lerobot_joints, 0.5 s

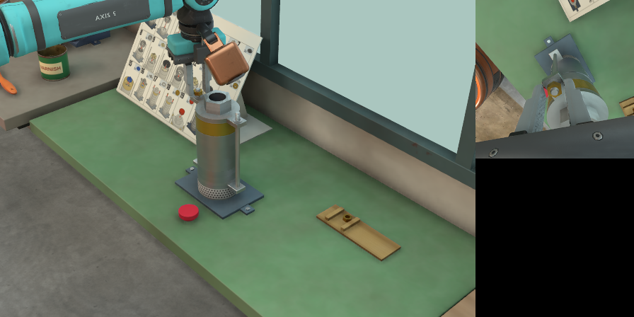R joints 8 18 70 0 93 97, 825 -111 1035, -1 0 -100, 97 -26 -1, 25. Camera 85 -1229 1779, 50 66 -57, 80 -60 0
{"j1.pos": 8.3, "j2.pos": 17.7, "j3.pos": 69.7, "j4.pos": 0.0, "j5.pos": 92.7, "j6.pos": 96.6, "grip.pos": 23}

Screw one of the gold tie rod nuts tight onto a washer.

{"j1.pos": 8.3, "j2.pos": 17.6, "j3.pos": 69.7, "j4.pos": 0.0, "j5.pos": 92.6, "j6.pos": 25.7, "grip.pos": 23}
